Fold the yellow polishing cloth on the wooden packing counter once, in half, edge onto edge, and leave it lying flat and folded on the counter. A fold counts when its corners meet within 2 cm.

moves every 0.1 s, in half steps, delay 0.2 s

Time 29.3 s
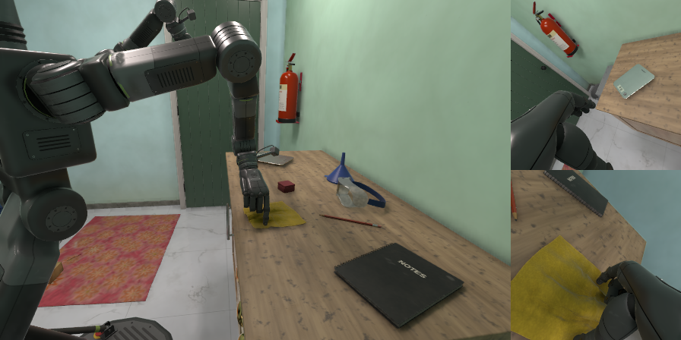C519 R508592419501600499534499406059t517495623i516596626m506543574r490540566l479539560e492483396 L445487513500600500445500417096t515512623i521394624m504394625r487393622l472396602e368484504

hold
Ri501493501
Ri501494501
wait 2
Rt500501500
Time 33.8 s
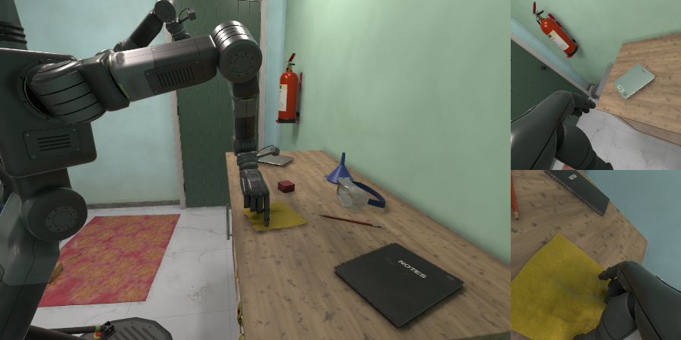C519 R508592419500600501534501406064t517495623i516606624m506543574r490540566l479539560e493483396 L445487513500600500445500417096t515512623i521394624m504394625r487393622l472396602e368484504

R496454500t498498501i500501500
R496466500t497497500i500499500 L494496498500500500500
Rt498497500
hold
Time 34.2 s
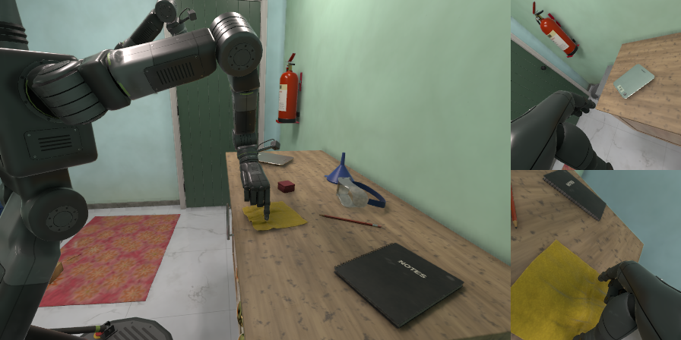C519 R508586419500600500534500406064t517494624i515603625m506543574r490540566l479539560e492479393 L446487513500600500445500417096t515512623i521394624m504394625r487393622l472396602e368484504

R498498500
hold
R502500498
R512510494
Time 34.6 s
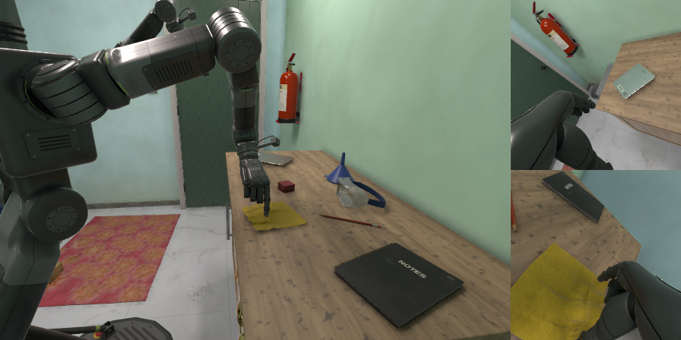C519 R508584419500600500534500406066t515491624i515602625m506543574r490540566l479539560e492478393 L445487513500600500445500416096t515512623i521394624m504394625r487393622l472396602e368484504

R520522491
R522530491
R518530493500498500500
R508524496
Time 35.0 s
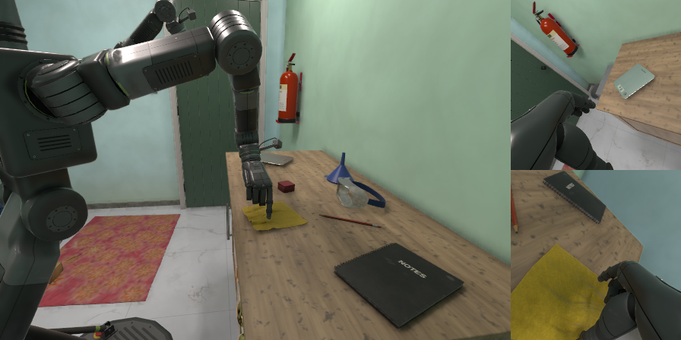C519 R510586419500600500534500406066t515491624i515602625m506543574r490540566l479539560e492480393 L445487513500600500445500417096t515512623i521394624m504394625r487393622l472396602e368484504

R500516498500496500500
R500506498500486500500
R500502496500474500500
R502502494500468500500
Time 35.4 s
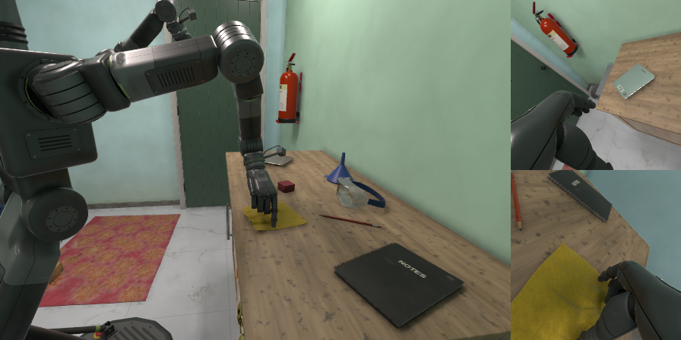C519 R514592417500600500536500407066t515491624i515602625m506543574r490540566l479539560e493483394 L446487513500600500445500417096t515512623i521394624m504394625r487393622l472396602e368484504

R502502492500468500500
R502500492500468500500
R500500492500468500500t499503501
R500500494500468500500t498503501
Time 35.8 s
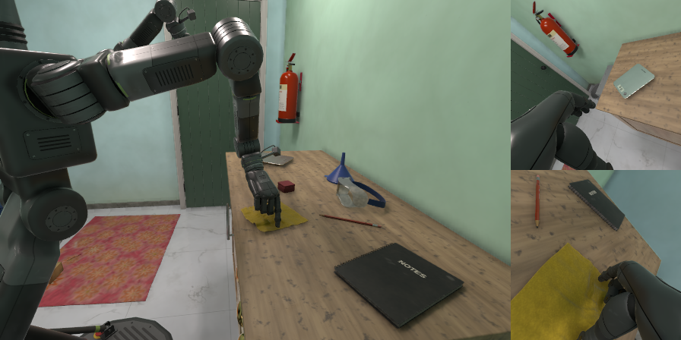C519 R515592417499600500553501415068t516490624i514602624m506543574r490540566l479539560e493482392 L445487513500600500445500416096t515512623i521394624m504394625r487393622l472396602e368484504

R502500494500468498500i501499500 L496498500
R502502494500466498500t498503501
R502502494500468500500
R500500494498468500500i501498501
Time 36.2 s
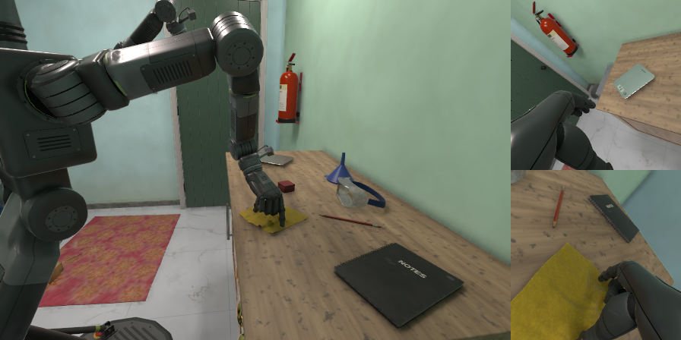C519 R516592416500600500570500429067t515491624i515602624m506543574r490540566l479539560e493480389 L445487513500600500445500417096t515512623i521394624m504394625r487393622l472396602e368484504

R500500492498468500500i501496502
R502502494500466500500t499503501i501494502
R502502494500468500500i501494502
R502502494500468500500i501494501
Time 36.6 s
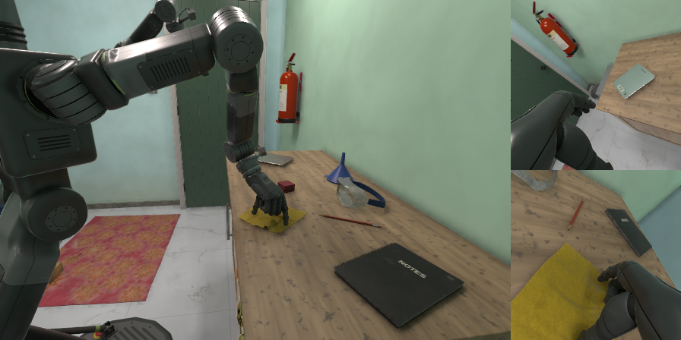C519 R516592415500600500582500443066t515491624i515601625m506543574r490540566l479539560e493479386 L445487513500600500445500417096t515512623i521394624m504394625r487393622l472396602e368484504

R500496494500472500500
R498478496500482500500
R490456496500488500500i501498500e487466474
R476438489500484500500t501499500i500504500e479450461
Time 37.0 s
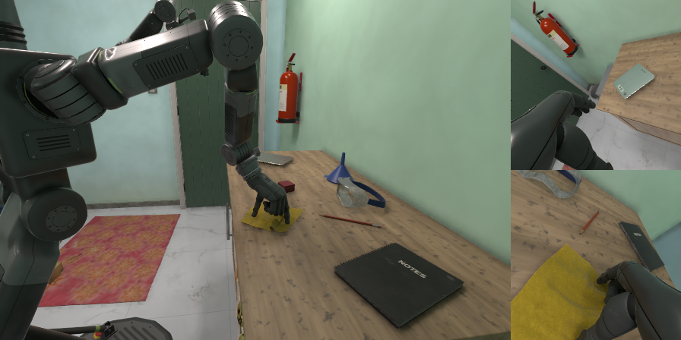C519 R518592414500600500593500464062t515493624i515596626m506543574r490540566l479539560e493477381 L445487513500600500445500417096t515512623i521394624m504394625r487393622l472396602e368484504

R466436485500478500500t501498500i499507499e476446453
R464444485500476500500i499507499
R474462489500482500500
R486480494500490500500
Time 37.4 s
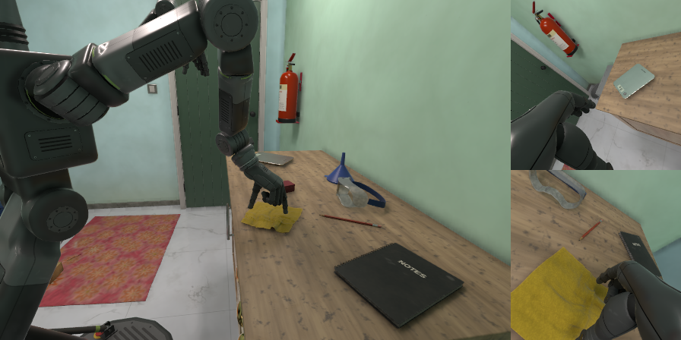C519 R514582412500600500597500476063t515493624i516598626m506543574r490540566l479539560e489469374 L445487513500600500445500417096t515512623i521394624m504394625r487393622l472396602e368484504

hold
hold
hold
R486494500500486500500t500502500i500501500
